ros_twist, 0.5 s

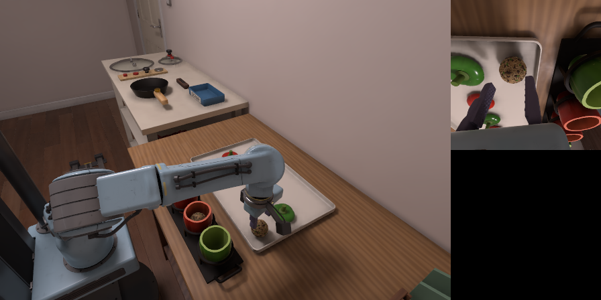R 483 -329 70, -1 0 -100, -97 -23 1, 49. Camera 223 -631 587, 40 70 -59, 87 -50 0

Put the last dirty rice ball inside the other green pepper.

twist: {linear: {x: 0.001, y: 0.000, z: -0.015}, angular: {x: 0.00, y: -0.01, z: 0.00}}
gripper: {position: 0.049}
